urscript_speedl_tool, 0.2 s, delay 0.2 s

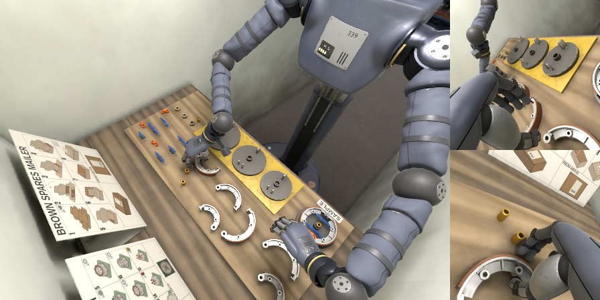R -84 760 441, 0 100 0, -95 0 -30, 36, tips 15 22 124, 24 72 125, 6 73 125, -10 40 66, -22 40 59. L 202 657 134, -17 97 17, 24 21 -95, 40, tips 15 -19 124, 21 -74 126, 4 -74 125, -12 -75 122, -27 -77 109. Base. Camera 800, 3 83 55, 100 -3 0

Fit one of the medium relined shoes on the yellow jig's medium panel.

speedl(in_tool([0.004, -0.002, 0.011, 0.00, 0.00, 0.00]), a=5) # right
rq_move(161) # right
set_thumb([0.000, 0.000, 0.000]) # right
set_index([0.000, 0.000, 0.000]) # right
set_middle([0.000, 0.000, 0.000]) # right
set_ring([0.000, 0.000, 0.000]) # right
set_little([0.000, 0.000, 0.000]) # right
speedl(in_tool([0.000, 0.000, 0.000, 0.00, 0.00, 0.00]), a=5) # left
rq_move(148) # left
set_thumb([0.000, 0.000, 0.000]) # left
set_index([0.000, 0.000, 0.000]) # left
set_middle([0.000, 0.000, 0.000]) # left
set_ring([0.000, 0.000, 0.000]) # left
set_little([0.000, 0.000, 0.000]) # left
set_base([0.000, 0.000, 0.00])
